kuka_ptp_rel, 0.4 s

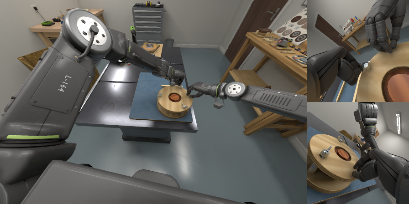R joints 96 55 -114 104 134 -14 -50, 543 -114 103, 21 35 -91, 46 79 41, 6, tips 12 30 104, 17 48 105, 3 49 105, -11 49 103, -23 51 92. L joints 115 5 -143 81 69 1 62, 618 -55 106, 17 -19 -97, -63 73 -26, 0, tips 17 -37 67, 15 -35 102, 5 -37 62, -8 -34 56, -19 -33 50. Torso joints 722. Base. Camera 127 14 517, 62 12 -78, 18 -98 0

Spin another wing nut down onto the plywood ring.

R: PTP_REL {A1 0.17, A2 -0.01, A3 -0.17, A4 0.14, A5 -0.08, A6 0.13, A7 0.15}
R: GRIP(21.8)
R: SET_thumb({thumb_x 0.5, thumb_y 1.4, thumb_z 0.6})
L: PTP_REL {A1 -3.12, A2 2.62, A3 7.91, A4 2.07, A5 -3.55, A6 -7.39, A7 -1.68}
L: SET_index({index_x 0.1, index_y -1.2, index_z -0.7})
